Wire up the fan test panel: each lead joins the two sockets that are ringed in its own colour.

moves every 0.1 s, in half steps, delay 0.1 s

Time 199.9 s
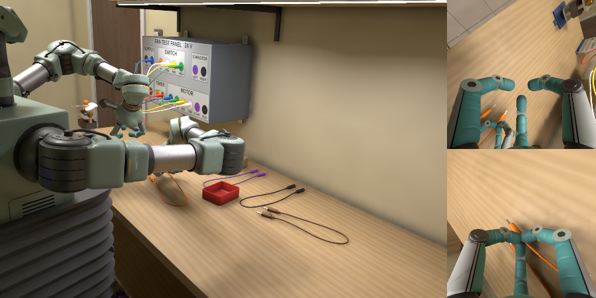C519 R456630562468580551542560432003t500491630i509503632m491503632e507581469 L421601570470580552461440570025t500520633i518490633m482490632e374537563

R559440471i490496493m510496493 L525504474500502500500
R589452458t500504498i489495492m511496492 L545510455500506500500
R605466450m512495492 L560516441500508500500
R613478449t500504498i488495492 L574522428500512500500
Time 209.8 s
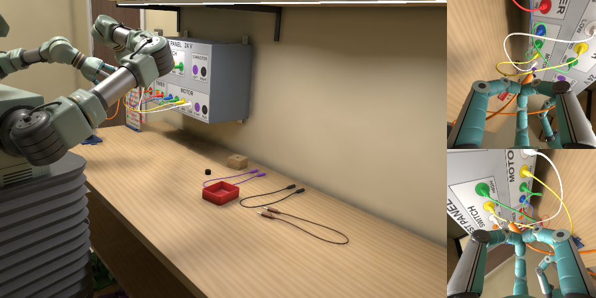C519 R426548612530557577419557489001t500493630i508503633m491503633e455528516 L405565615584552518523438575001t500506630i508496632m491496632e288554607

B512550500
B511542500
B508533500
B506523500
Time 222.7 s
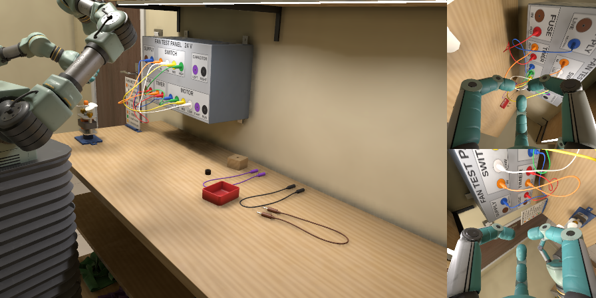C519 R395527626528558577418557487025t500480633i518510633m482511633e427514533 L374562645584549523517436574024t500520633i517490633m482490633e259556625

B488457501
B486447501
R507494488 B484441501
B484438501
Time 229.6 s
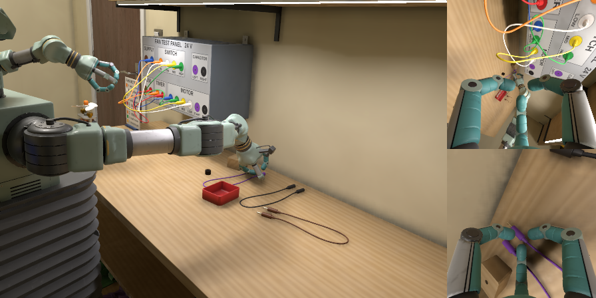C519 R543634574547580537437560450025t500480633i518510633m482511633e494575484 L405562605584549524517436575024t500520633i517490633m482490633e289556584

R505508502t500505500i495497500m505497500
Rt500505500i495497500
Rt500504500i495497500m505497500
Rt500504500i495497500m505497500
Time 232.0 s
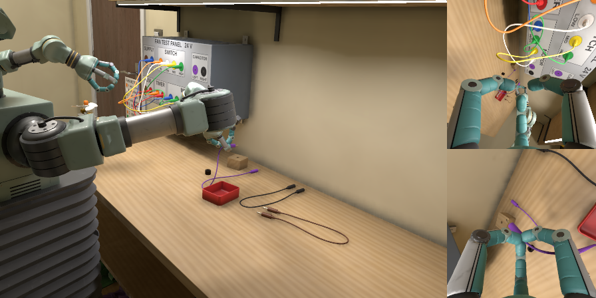C519 R509604560547577543441564451001t500493630i508503633m491504633e500553467 L405562605584549524517435575024t500520633i517490633m482490633e289556584

R378448447505494497500
R379446448505494497500
R377446449504494500500e479444506
R377446449504496500500
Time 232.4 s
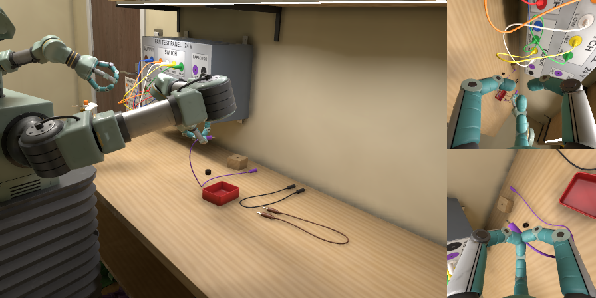C519 R488595552547575548443566451001t500493630i508503633m491504633e499545464 L405562605584549524517435575024t500520633i517490633m482490633e289556584

R378448447504496500500
R380448448
R388450450503496501500
R398454457
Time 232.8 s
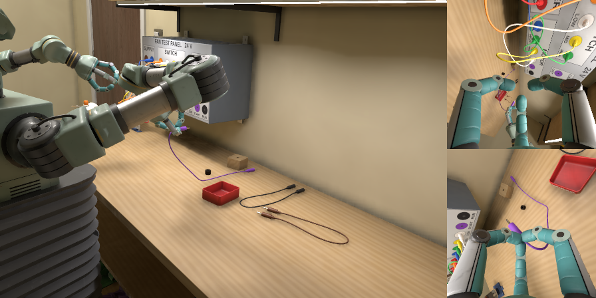C519 R468586544546573551444568452001t500493630i508503633m491504633e494535467 L405562605584549524517436575024t500520633i517490633m482490633e290556584

R418464465
R440474474500498500500
R467484483
hold
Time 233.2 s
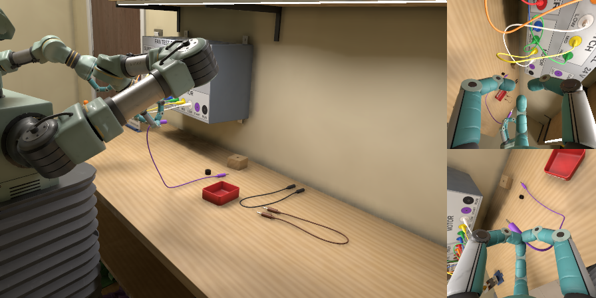C519 R454581538545573552445568452001t500493630i508503633m491504633e487527472 L405562605584549524517435575024t500520633i517490633m482490633e290556584

hold
hold
hold
R499498498
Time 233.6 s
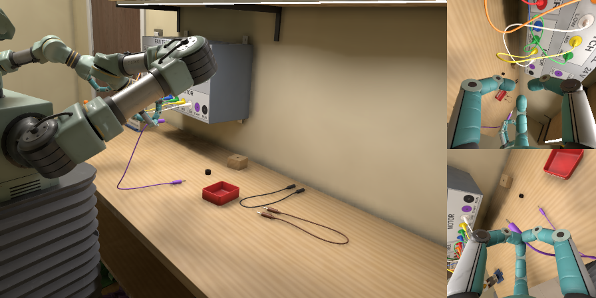C519 R453580538545573552445568452001t500493630i508503633m491504633e486526472 L405562605584549524517436575024t500520633i517490633m482490633e290556585

hold
hold
hold
hold
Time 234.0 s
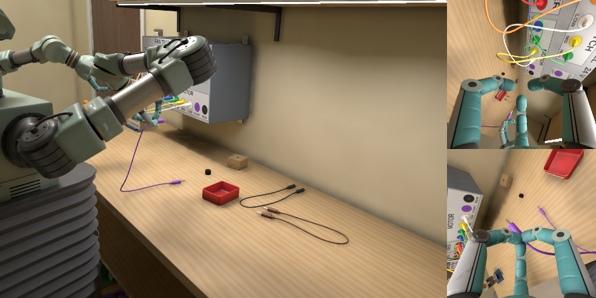C519 R453580538545573552445568451001t500493630i508503633m491504633e486526472 L405562605584549524517436575024t500520633i517490633m482490633e290556584

B498493500
B494479500
B490464500
R510496484503500501500 B487455499
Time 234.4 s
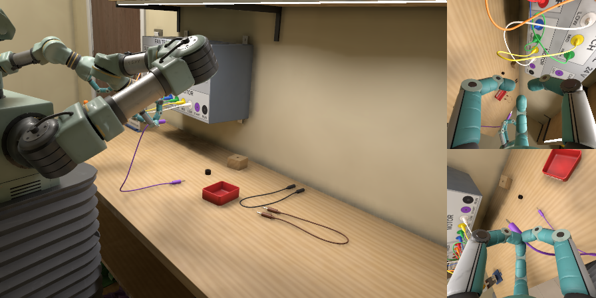C519 R455581535545573551446568451001t500493630i508503633m491504633e488526469 L407563603584549523516436575024t500520633i517490633m482490633e292556582

B487455498
B489463499
B494479500
hold
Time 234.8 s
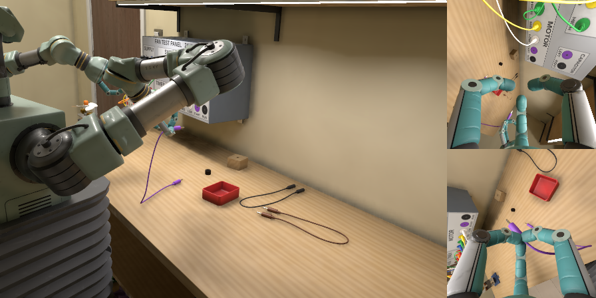C519 R469580517544573553445568452001t500493630i508503633m491504633e500526454 L421561585583550524518435574024t500520633i517490633m482490633e303556568

hold
hold
hold
hold
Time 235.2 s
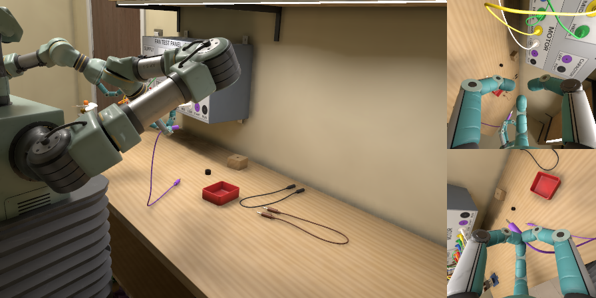C519 R466580521545573552445568451001t500493630i508503633m491504633e500526454 L418563588584549523517436575024t500520633i517490633m482490633e304556566

hold
hold
hold
hold
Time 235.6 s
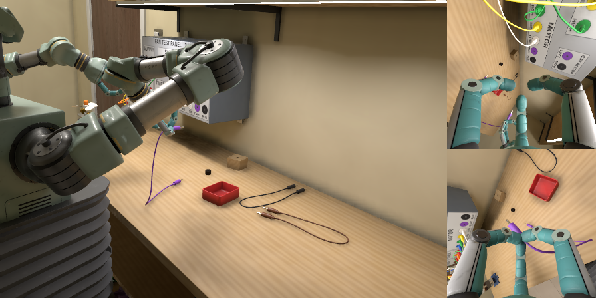C519 R468580519545573552445568452001t500493630i508503633m491504633e500526453 L420562586584549524517435574024t500520633i517490633m482490633e304556566

hold
hold
hold
hold
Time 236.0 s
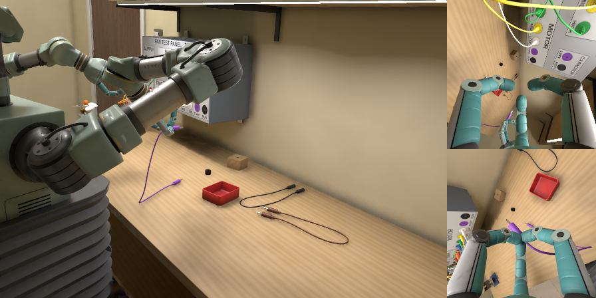C519 R467580519545573552445568452001t500493630i508503633m491504633e500526453 L419562587584549524517436575024t500520633i517490633m482490633e304556566

hold
hold
hold
hold
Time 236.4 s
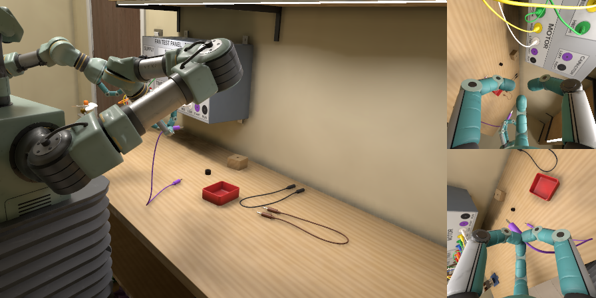C519 R467580519545573552445568452001t500493630i508503633m491504633e500526453 L419562587584549523517436574024t500520633i517490633m482490633e304556566

hold
hold
hold
hold
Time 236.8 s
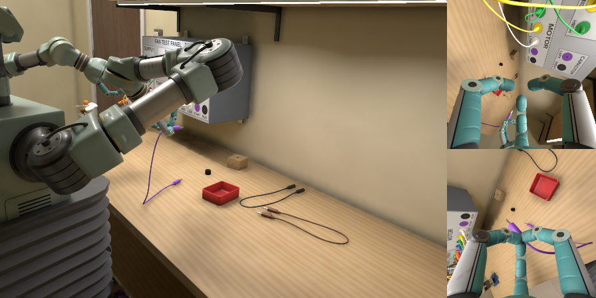C519 R467580519545573552445568452001t500493630i508503633m491504633e500526453 L419562587584549524517436575024t500520633i517490633m482490633e304556566

hold
hold
hold
hold
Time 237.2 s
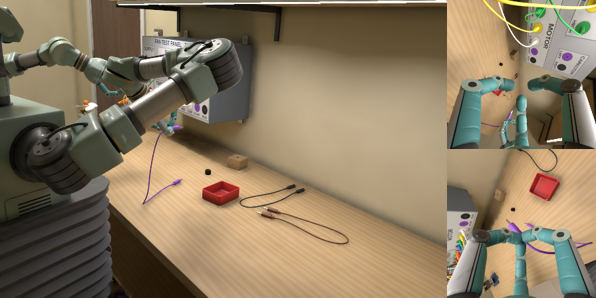C519 R467580519545573552445568452001t500493630i508503633m491504633e500526453 L419562587584549524517436575024t500520633i517490633m482490633e304556566

R513508496 L510508484501500502500
R529520495 L522522469503500505500
R550536493 L540540449504498509500
R567548491 L554554433505496515500
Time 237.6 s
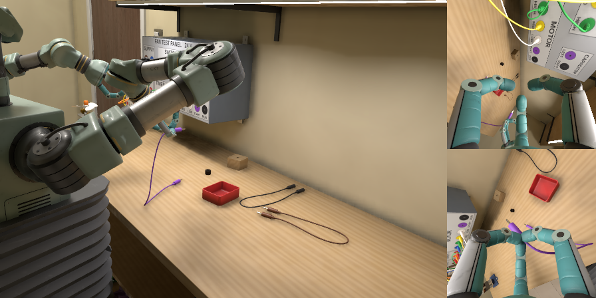C519 R470582519545573552445568452001t500493630i508503633m491504633e501527452 L421565584583550524518435574024t500520633i517490633m482490633e305556567

R582562491 L566566421508496521500
R592570488 L571572414511496526500
R598574487 L571574409512494530500e630458523
R599574489 L571574409511494532500e649450513
